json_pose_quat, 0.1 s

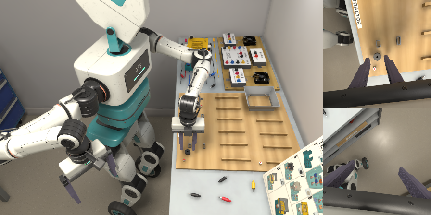R 219 -470 229, 0 0 -100, -40 -92 0, 128. L 401 -92 60, 0 0 -100, 94 34 0, 41. Base. Camera 640 -770 993, -33 64 -69, 91 41 -6
{"right": {"position": [0.219, -0.470, 0.229], "rotation": [0.001, -0.979, 0.204, 0.001], "gripper": 0.128}, "left": {"position": [0.401, -0.092, 0.060], "rotation": [0.000, -0.575, -0.818, 0.001], "gripper": 0.041}, "base": [0.000, 0.000, 0.000]}

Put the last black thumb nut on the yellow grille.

{"left": {"position": [0.400, -0.091, 0.053]}}
